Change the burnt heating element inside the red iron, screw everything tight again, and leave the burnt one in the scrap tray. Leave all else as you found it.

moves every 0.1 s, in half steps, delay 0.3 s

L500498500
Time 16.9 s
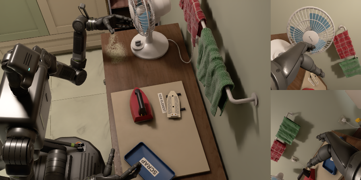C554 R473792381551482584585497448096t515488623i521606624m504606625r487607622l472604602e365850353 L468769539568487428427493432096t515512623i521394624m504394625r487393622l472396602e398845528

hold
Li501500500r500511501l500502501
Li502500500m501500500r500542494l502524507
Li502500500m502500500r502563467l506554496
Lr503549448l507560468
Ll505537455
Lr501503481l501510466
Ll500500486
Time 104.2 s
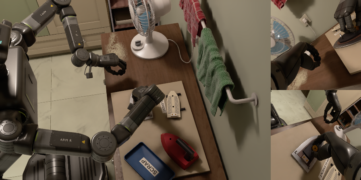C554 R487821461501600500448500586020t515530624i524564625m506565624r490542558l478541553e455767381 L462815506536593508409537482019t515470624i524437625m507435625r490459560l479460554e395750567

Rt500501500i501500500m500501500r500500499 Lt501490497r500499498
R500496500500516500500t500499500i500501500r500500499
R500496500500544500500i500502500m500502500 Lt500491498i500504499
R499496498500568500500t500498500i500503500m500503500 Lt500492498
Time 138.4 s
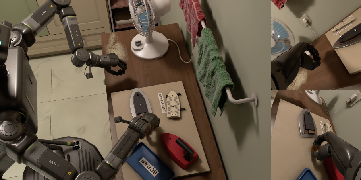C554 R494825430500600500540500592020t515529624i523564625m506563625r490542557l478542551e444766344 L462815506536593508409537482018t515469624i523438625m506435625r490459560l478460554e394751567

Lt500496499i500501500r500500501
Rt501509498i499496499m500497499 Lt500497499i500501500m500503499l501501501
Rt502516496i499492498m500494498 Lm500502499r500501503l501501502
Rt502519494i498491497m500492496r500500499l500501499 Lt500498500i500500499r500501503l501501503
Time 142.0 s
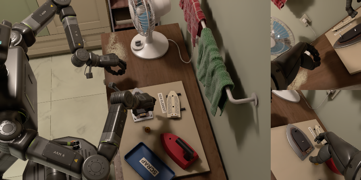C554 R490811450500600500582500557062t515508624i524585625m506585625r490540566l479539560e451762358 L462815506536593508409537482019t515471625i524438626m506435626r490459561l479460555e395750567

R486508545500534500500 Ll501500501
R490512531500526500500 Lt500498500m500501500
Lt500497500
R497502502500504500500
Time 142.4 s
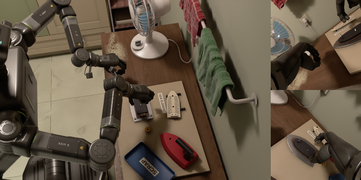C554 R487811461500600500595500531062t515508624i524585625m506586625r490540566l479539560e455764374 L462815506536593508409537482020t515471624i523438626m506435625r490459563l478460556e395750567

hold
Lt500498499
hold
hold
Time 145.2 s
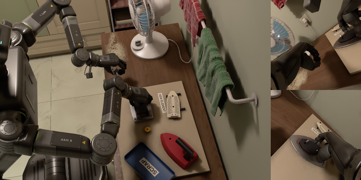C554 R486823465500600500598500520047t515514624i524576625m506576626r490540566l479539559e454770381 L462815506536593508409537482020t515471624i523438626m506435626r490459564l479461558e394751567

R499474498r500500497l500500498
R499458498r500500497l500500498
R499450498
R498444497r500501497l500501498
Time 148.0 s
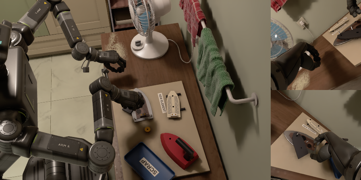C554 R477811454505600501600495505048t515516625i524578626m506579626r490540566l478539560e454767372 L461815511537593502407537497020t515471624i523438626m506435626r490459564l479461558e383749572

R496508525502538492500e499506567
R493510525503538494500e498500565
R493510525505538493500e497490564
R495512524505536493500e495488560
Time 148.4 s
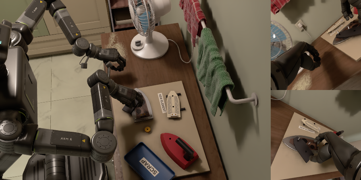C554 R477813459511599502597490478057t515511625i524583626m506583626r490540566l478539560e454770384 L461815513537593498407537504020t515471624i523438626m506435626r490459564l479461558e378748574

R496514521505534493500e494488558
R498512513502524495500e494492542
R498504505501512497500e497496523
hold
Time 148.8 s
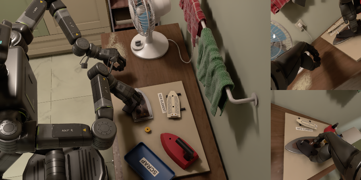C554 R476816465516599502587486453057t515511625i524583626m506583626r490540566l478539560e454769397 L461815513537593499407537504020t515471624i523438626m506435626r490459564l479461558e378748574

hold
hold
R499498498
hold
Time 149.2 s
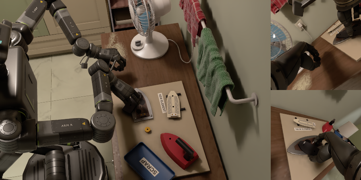C554 R476817467519598500581485443057t515511625i524583626m506583626r490540566l478539560e453768403 L461815513537593499407537504020t515471624i523438626m506435626r490459564l479461558e378748573

hold
R499500498
R502508499502500503500
R504518500503500505500e502496499
R504520500e503492501
R503518498501500502500t500504500i500498500m500497500e501490502
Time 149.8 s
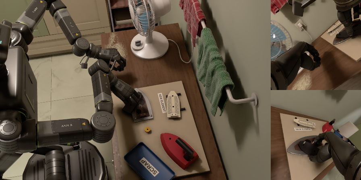C554 R476817467519598500581485444057t515511625i524583626m506583626r490540566l478539560e453768402 L461815513537593499407537504020t515471624i523438626m506435626r490459564l479461558e378748574

R502516499t500506500i500495500m500495500e499498503
R501514497m500495500
R499510498t500504500i500495500m500494500
Rt500504500i500499500m500494500
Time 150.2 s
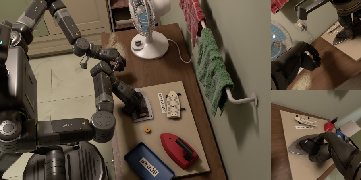C554 R477822467516599502581488443056t515511625i524582626m506583626r490540566l478539560e453768402 L461815513537593499407537504020t515471624i523438626m506435626r490459564l479461558e378748574

Ri499497499m500498499
Rt501510498i499495499m500497498r500500498l501501498
Rt501516497i499492499m500494498r500500497
Rt501516497l501501497
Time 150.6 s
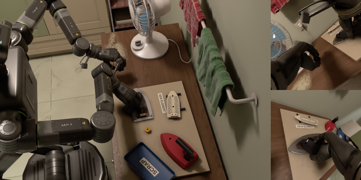C554 R477824467516599502581488443047t515515625i524578626m506577626r490540566l478539560e453768403 L461815513537593499407537504020t515471624i523438626m506435626r490459564l479461558e378748574

Rt501516497i499491499m500492498r500500497
Rr500500497l500500498
Rr500500497l500500498
Rr500500497l500500498
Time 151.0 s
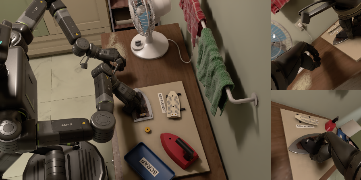C554 R477824467516599502582488443045t515517624i524577625m506577625r490540563l479540558e453768403 L461815513537593499407537504020t515471624i523438626m506435626r490459564l479461558e378748574

hold
R499496498499500503500r500501497l500501498
R501494497499500510500
R502492499498500513500
R502490499499502514500r499501499l500501498
R500488500497502515500
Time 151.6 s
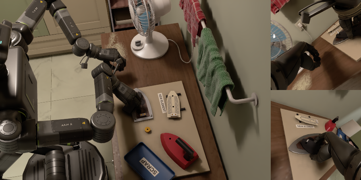C554 R477824467515599501582488443045t515517624i524577625m506577625r491540559l479540554e453768403 L461815513537593499407537504020t515471624i523438626m506435626r490459564l479461558e378748574

R501488497496502514500e502482508
R501486497497500511500r500501499e504474507
R501484497e505474504
R499484498e504480503
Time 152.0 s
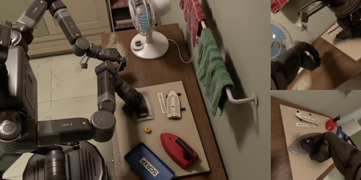C554 R477823467505600500582496443045t515517624i524577625m506577625r490542557l478541551e453767403 L461815513537593499407537504020t515471624i523438626m506435626r490459564l479461558e378748574

hold
hold
hold
hold
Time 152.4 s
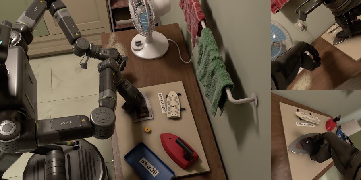C554 R478821467500600498582499443045t515517624i524577625m506577625r490542556l478542551e454763404 L461815513537593499407537504020t515471624i523438626m506435626r490459564l479461558e378748574

hold
R499486498
R499476498e504478503
R499470498e505468504
R498472497t500516498i500491499r500501500e504466503
R498472497e503470505
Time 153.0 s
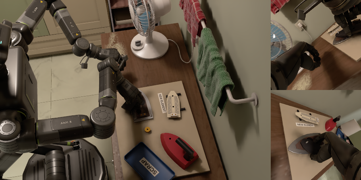C554 R478820467500600498582499443045t515517624i524577625m506577625r490542556l478542551e454762404 L461815513537593499407537504020t515471624i523438626m506435626r490459564l479461558e378748574

R499472498e502470503
R499472498e502470503
R497474499e502472503
R496484497e501484502
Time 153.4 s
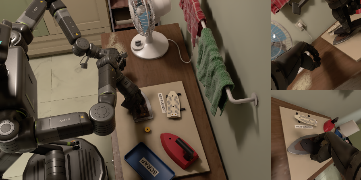C554 R478815467500600498582499443045t515517625i524577626m506577625r490543556l478542551e455756404 L461815513537593499407537504020t515471624i523438626m506435626r490459564l479461558e378748573

R499490498e500492500
hold
hold
hold
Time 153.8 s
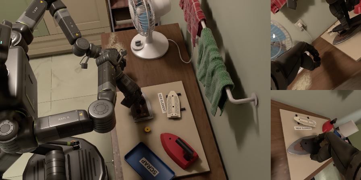C554 R477811467500600498582499443045t514517625i524577626m506577625r490543556l478542551e455751404 L461815513537593499407537504020t515471624i523438626m506435626r490459564l479461558e378748574

R494492481500488500500
R489488465500476500500t502517497m499492499
R485488449500466500500
R483494445500462500500
R482500444500460500500
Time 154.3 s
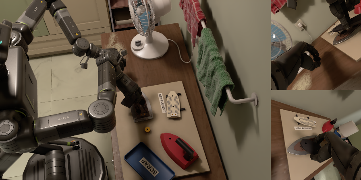C554 R477811467500600498583499445045t514517625i524577626m506577625r490543556l478542551e456751403 L461815513537593499407537504020t515471624i523438626m506435626r490459564l479461558e378748573

R483504445500458500500e501486417
R484506447500458500500e498486414
R486506446500460500500e492490417
R485510444501460502500e488492413
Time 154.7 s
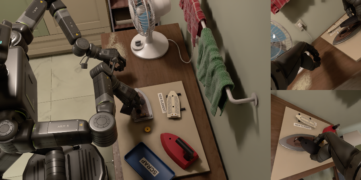C554 R474811456501600498595499468045t515517625i524577626m506577626r490543556l478542551e457749387 L461815512537593499407537504020t515471624i523438626m506435626r490459564l479461558e378748573

R485512444501460502500
R484514447500460500500
R485516449500460500500
R485520449500460500500
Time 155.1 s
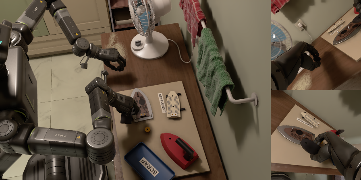C554 R472813446501600499600499496045t515517625i524577626m506577626r490543556l478542551e456747370 L461815513537593499407537504020t515471624i523438626m506435626r490459564l479461558e378748574

R485526453500462500500
R487532461500466500500
R491536471500472500500e477508455
R495530482500482500500
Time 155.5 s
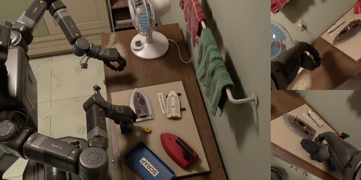C554 R469817436501600499597499524045t515517625i524577626m506577626r490543556l478542551e451747353 L461815513537593499407537504020t515471624i523438626m506435626r490459564l479461558e378748574

R498520492
R499508498
hold
hold
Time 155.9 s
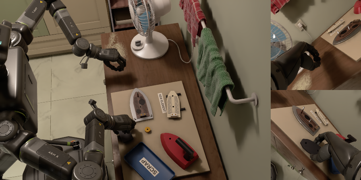C554 R467824430501600499590499543045t515517625i524577626m506577626r490543556l478542551e446749344 L461815512537593499407537504020t515471624i523438626m506435626r490459564l479461558e378748574

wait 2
R497498499t501508499i499496500m500496499
Rt501500500i500499500m500499500
Rt500499500i500501500m500501500
Rt499499500i500502500m500502500
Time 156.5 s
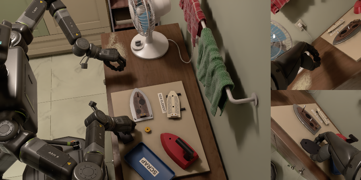C554 R467826429501600499590499543045t515517625i524577626m506577626r490543556l478542551e446750344 L461815512537593499407537504020t515471624i523438626m506435626r490459564l479461558e378748574

Rt499499500i500502500m500503500
R499498498t500498500i500503500m500503500
Rt500492500i500507500m500507500r500498503l500499503
Rt500493500r500497504
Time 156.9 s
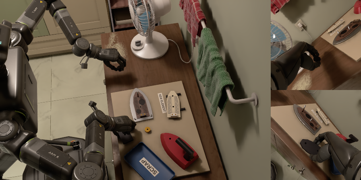C554 R467826430501600499590499543049t515515625i524578626m506578626r490543556l478542551e446750344 L461815512537593499407537504020t515471624i523438626m506435626r490459564l479461558e378748574

Rt500496499r500498507l501497504
R499498498500498500500t500501499i499499499m500497499r500499507l501498506
R499486498t500507500i499493500m500491500
R500472500502494499500t500512500i500489500m500488500
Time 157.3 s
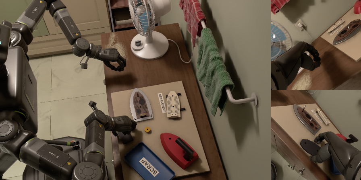C554 R467826429501600499590499543061t515509625i524585626m506585626r490541559l478541553e446750344 L461815512537593499407537504020t515471624i523438626m506435626r490459564l479461558e378748574

R507460508503480496500t500512500i500488500m500488500
R515458515504462491500t500510500i500488500m500494500
R525462520506450490500t500508500i500494500m500494500e488466484
R528470521506446490500t500503500i500496500e490466487
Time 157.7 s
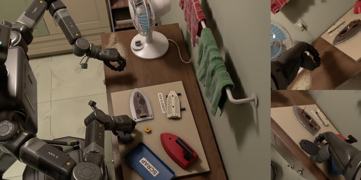C554 R467823430501600500590499544049t515514625i524579626m506577626r490540566l479539559e446749343 L461815512537593499407537504020t515471624i523438626m506435626r490459564l479461558e378748574

R530474525506444490500m500499500e496462497
R530478525506446490500t500504499i500496499m500497499e501460506
R531482526507446487500t500501500i500499500m500499500 Le502498499
R528484526508446489500t500502500i500499500m500498500e511448533 Le502496499
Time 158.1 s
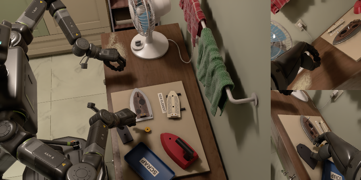C554 R472816434507600504571493570028t515525624i524568626m506568626r490540566l479539559e444743340 L461815512537593499407537504020t515471624i523438626m506435626r490459564l479461558e378748574

R523486521506454490500t500500501i500501500m501500500e512446542
R522490515505468493500i500501500e510460534
R518492511503476494500m500501500e507492517
R516492512503478494500e506524499 Le502494499
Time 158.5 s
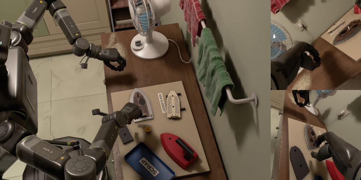C554 R478813439511599511540486590025t515526624i524566625m506567625r490540566l479539559e445734344 L461815512537593499407537504020t515471624i523438626m506435626r490459564l479461558e378748574

R513496511503476494500t500500499e505556488
R520498516503466494500
R528494521504454491500
R528500521506450490500
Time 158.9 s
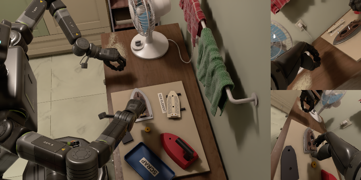C554 R482811442513598516521482596025t515527625i524567625m506567625r490540566l479539559e447731348 L461815513537593499407537504020t515471624i523438626m506435626r490459564l479461558e378748573

R524506519506456490500
R513506511503472494500
R503502505503488496500
hold
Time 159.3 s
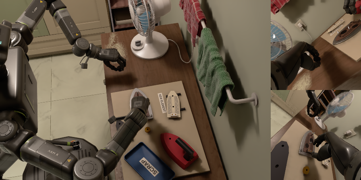C554 R487811447512597522493479597025t515527624i524567625m506567625r490540566l479539559e448749348 L461815512537593499407537504020t515471624i523438626m506435626r490459564l479461558e378748573

hold
hold
hold
R499514498
